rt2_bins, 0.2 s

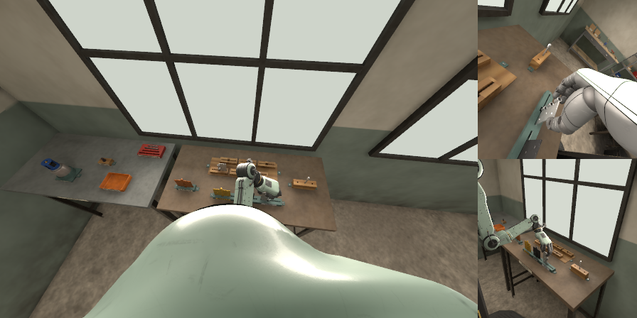R 400 -229 968, -4 2 -100, -30 -95 0, 47, tips 20 23 148, 31 89 150, 8 88 149, -13 51 69. Base. Camera 100 -14 1795, 55 -11 -83, -19 -98 0

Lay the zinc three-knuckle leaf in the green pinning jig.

0 128 128 128 128 128 128 185 128 128 128 128 128 128 128 128 128 128 128 128 128 128 128
